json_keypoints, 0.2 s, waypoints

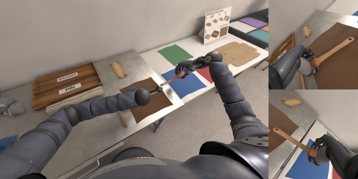R 558 -389 957, 0 0 -100, 93 38 0, 31, tips 15 23 125, 21 69 126, 4 70 125, -12 69 122, -28 66 109. L 442 -64 909, 0 0 -100, -96 -27 0, 31, tips 15 -22 124, 21 -69 125, 4 -69 126, -12 -68 122, -27 -65 109. Base. Head -9 54. Camera 122 -11 1470, 57 -9 -81, -15 -99 0
{"right": {"points": [557.7, -388.5, 1077.1, 534.2, -398.5, 957.1, 581.5, -379.1, 957.1], "thumb": [14.9, 23.2, 124.5], "index": [20.8, 69.1, 125.8], "middle": [4.1, 69.5, 124.6], "ring": [-12.4, 68.7, 121.8], "little": [-27.5, 66.4, 109.4]}, "left": {"points": [442.0, -63.7, 1028.8, 417.2, -70.9, 908.9, 466.3, -57.0, 908.8], "thumb": [15.3, -22.5, 124.4], "index": [21.0, -68.5, 125.2], "middle": [4.4, -68.6, 125.5], "ring": [-12.4, -68.0, 121.6], "little": [-27.2, -65.3, 108.8]}, "base": [0.0, 0.0, 0.000], "head": [-0.151, 0.950]}

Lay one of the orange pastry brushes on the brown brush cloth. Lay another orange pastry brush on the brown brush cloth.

{"right": {"points": [559.7, -400.8, 1077.1, 543.2, -408.1, 957.1, 576.8, -394.4, 957.1], "thumb": [14.0, 40.6, 120.4], "index": [20.5, 58.2, 123.0], "middle": [4.2, 65.5, 123.1], "ring": [-12.4, 66.2, 121.2], "little": [-27.5, 66.2, 109.4]}, "left": {"points": [448.4, -86.8, 1020.8, 430.7, -92.0, 900.9, 465.9, -82.4, 900.8], "thumb": [15.4, -39.5, 120.3], "index": [20.6, -59.8, 123.4], "middle": [4.0, -63.6, 123.9], "ring": [-12.0, -64.4, 120.7], "little": [-28.0, -66.1, 108.8]}, "head": [-0.147, 0.947]}
